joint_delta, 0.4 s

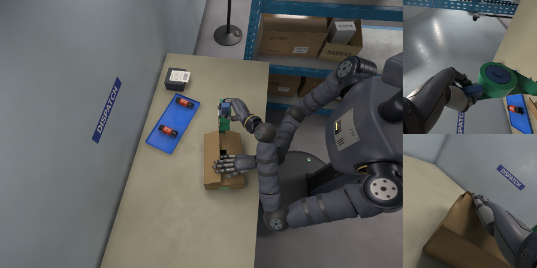R joints 22 0 -60 101 150 75 -124, 500 99 93, 40 6 -91, 91 11 41, 28, tips 52 107 72, 27 145 95, 4 153 102, -18 145 96, -40 124 83. L joints 58 17 -55 113 32 -59 -19, 556 -89 334, 77 -17 -61, -3 95 -30, 16, tips 15 -31 124, 21 -61 125, 5 -62 125, -13 -57 121, -29 -58 109. Torso joints 694. Base. Camera 554 393 1164, 10 -41 -91, -99 -9 -7

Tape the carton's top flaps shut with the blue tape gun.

R484512487441476442542502t505496504i500498503m501500500r500500501l501498503 L500500502501501501501485t504467486i499521491m500512495r500501500l501501500 B500500500
